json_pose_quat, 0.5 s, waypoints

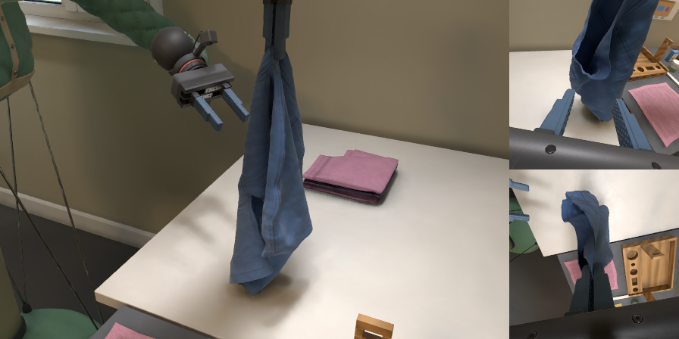R 749 -88 442, -1 -9 -100, 99 -16 0, 2. L 639 33 277, 73 -52 -43, -59 -81 -2, 50. Base. Camera 903 -763 622, -23 85 -47, 96 26 0
{"right": {"position": [0.749, -0.088, 0.442], "rotation": [0.029, 0.762, 0.646, -0.032], "gripper": 0.002}, "left": {"position": [0.639, 0.033, 0.277], "rotation": [0.156, 0.804, -0.267, 0.508], "gripper": 0.050}, "base": [0.000, 0.000, 0.000]}

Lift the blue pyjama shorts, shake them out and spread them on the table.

{"right": {"position": [0.749, -0.089, 0.442], "gripper": 0.005}, "left": {"position": [0.613, -0.006, 0.268], "rotation": [0.099, 0.807, -0.143, 0.565]}}
